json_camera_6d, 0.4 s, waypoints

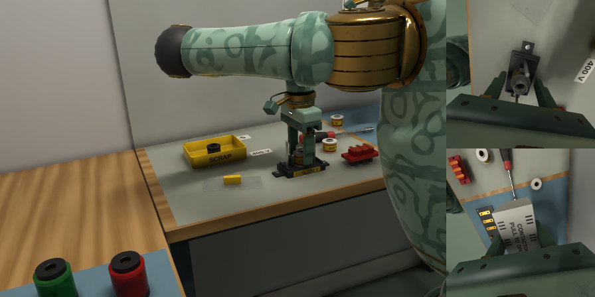R 424 -261 1097, 7 93 36, -32 -32 89, 54. L 184 14 946, 8 93 36, -32 -32 89, 59. Base. Camera 1220, -8 -92 -37
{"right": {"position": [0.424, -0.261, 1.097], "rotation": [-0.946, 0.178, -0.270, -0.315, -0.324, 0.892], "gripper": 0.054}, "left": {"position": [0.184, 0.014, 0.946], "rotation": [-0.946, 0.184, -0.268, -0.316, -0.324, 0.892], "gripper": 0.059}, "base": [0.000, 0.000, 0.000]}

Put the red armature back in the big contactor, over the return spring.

{"right": {"position": [0.424, -0.261, 1.097], "rotation": [-0.946, 0.178, -0.270, -0.315, -0.325, 0.892], "gripper": 0.044}, "left": {"position": [0.186, -0.039, 0.926], "rotation": [-0.946, 0.184, -0.268, -0.316, -0.325, 0.891], "gripper": 0.059}, "base": [0.000, 0.000, 0.000]}
